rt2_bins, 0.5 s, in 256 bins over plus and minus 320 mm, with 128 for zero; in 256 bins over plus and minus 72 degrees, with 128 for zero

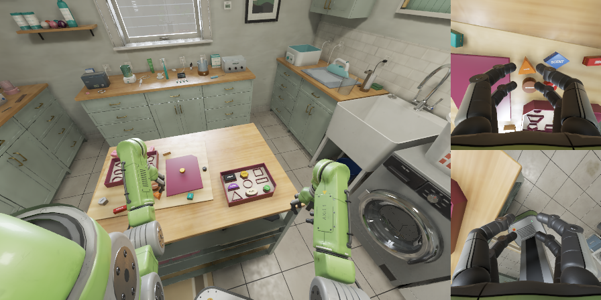R 478 -226 87, 0 0 -100, -44 -90 0, 34, tips 18 -25 147, 18 25 147, -18 24 146, -18 -25 146. L 430 425 78, -1 0 -100, -55 84 1, 32, tips 19 24 146, 18 -24 147, -18 -24 146, -18 24 146. Base. Head 15 45. Camera 111 -13 743, 68 20 -70, 26 -97 -2

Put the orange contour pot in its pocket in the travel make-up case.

0 128 128 128 128 128 128 185 128 128 128 128 128 128 128 128 128 128 128 128 127 130 128 128 127 186 204 128 125 128 128 130 128 128 131 128 128 125 128 128 128 128 128 128
